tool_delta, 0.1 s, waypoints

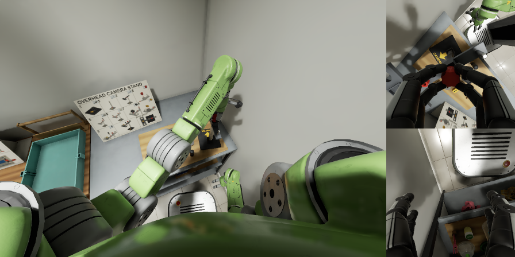R 222 1020 146, 0 100 0, -99 0 -13, 126, tips 18 -74 147, 18 74 147, -18 74 147, -18 -74 147. L 110 510 375, 1 100 0, -40 0 -92, 12, tips 19 13 145, 18 -14 145, -18 -14 145, -18 15 145. Base. Head -7 59. Camera 1667, 0 86 52, 100 0 0

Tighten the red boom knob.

R500500500500500500500t500500500i500500500m500500500r500500500 L500500499500500575488t500492497i500512495m500513495r500487495 B500499500 E498500
